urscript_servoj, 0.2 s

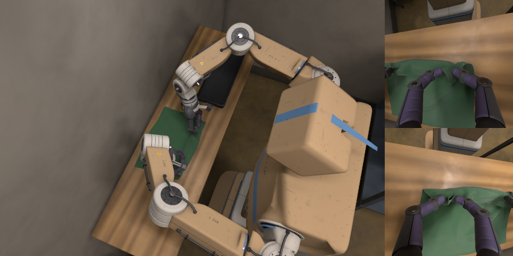R joints 102 13 -119 78 -61 37 66, 388 -133 42, -29 22 -93, 0 97 23, 19, tips 0 -16 145, 0 19 147. L joints 99 -1 -115 65 -64 38 68, 389 47 43, -29 -22 -93, 1 97 -23, 17, tips 0 14 144, 0 -19 147. Torso joints 495. Base. Camera 198 368 1179, 17 -39 -90, -93 -38 -1
servoj([1.7874, 0.2334, -2.0838, 1.3567, -1.0574, 0.6429, 1.1448]) # right
rq_move(217) # right
set_thumb([0.000, -0.016, 0.145]) # right
set_index([0.000, 0.019, 0.147]) # right
servoj([1.7278, -0.0115, -2.0042, 1.1356, -1.1142, 0.6584, 1.1827]) # left
rq_move(221) # left
set_thumb([0.000, 0.014, 0.144]) # left
set_index([0.000, -0.019, 0.147]) # left
set_torso([0.495])
set_base([0.000, 0.000, 0.0000])

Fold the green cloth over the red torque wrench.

servoj([1.7852, 0.2363, -2.0815, 1.3675, -1.0538, 0.6242, 1.1515]) # right
rq_move(204) # right
set_thumb([0.000, -0.023, 0.148]) # right
set_index([0.000, 0.019, 0.146]) # right
servoj([1.7279, -0.0184, -2.0119, 1.1303, -1.1181, 0.6552, 1.1822]) # left
rq_move(196) # left
set_thumb([0.000, 0.027, 0.148]) # left
set_index([0.000, -0.019, 0.146]) # left
set_base([0.000, 0.000, 0.0001])
